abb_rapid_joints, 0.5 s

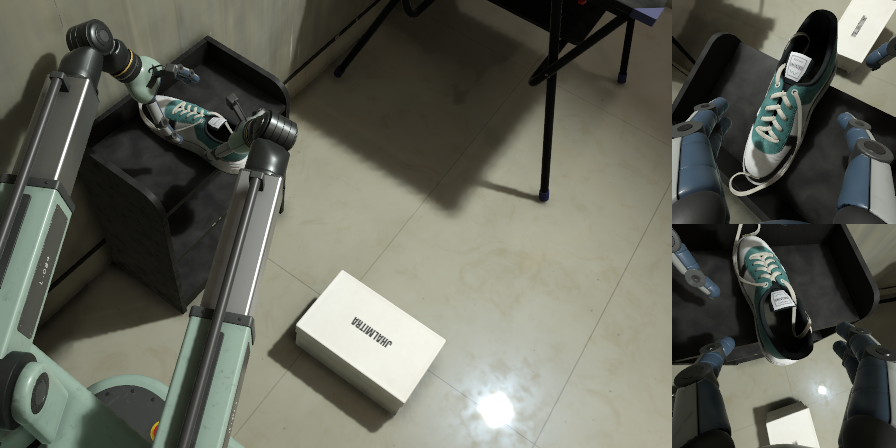R joints -26 95 217 29 -64 30, 684 260 562, 27 61 -74, 96 -21 17, 113, tips 0 -65 146, 12 65 147, -12 65 147. L joints 31 98 176 32 -84 -5, 670 389 568, 46 -34 -82, -83 -48 -27, 122, tips 0 70 146, 12 -69 147, -12 -69 147. Torso joints 176. Camera 49 -318 1571, 49 25 -84, 58 -81 10
T_ROB_R: MoveAbsJ [-26.3,95.3,216.5,28.7,-63.9,29.7], vmax, fine, tool0;
T_ROB_R: g_MoveTo 112.8;
T_ROB_R: Set_thumb [0.0,-65.3,145.9];
T_ROB_R: Set_index [11.5,64.6,147.1];
T_ROB_R: Set_middle [-11.5,64.6,147.1];
T_ROB_L: MoveAbsJ [30.8,98.0,176.2,32.3,-83.9,-4.7], vmax, fine, tool0;
T_ROB_L: g_MoveTo 121.5;
T_ROB_L: Set_thumb [0.0,69.9,145.6];
T_ROB_L: Set_index [11.5,-68.7,146.8];
T_ROB_L: Set_middle [-11.5,-68.7,146.8];
Set_torso [175.9];

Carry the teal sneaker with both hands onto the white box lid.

T_ROB_R: MoveAbsJ [-27.5,89.9,232.8,29.8,-59.1,27.3], vmax, fine, tool0;
T_ROB_R: g_MoveTo 94.7;
T_ROB_R: Set_thumb [0.0,-51.9,147.8];
T_ROB_R: Set_index [11.5,53.9,148.2];
T_ROB_R: Set_middle [-11.5,53.9,148.2];
T_ROB_L: MoveAbsJ [30.7,91.7,184.3,32.7,-78.2,-7.4], vmax, fine, tool0;
T_ROB_L: g_MoveTo 92.9;
T_ROB_L: Set_thumb [0.0,50.7,149.0];
T_ROB_L: Set_index [11.5,-52.2,149.7];
T_ROB_L: Set_middle [-11.5,-52.2,149.7];
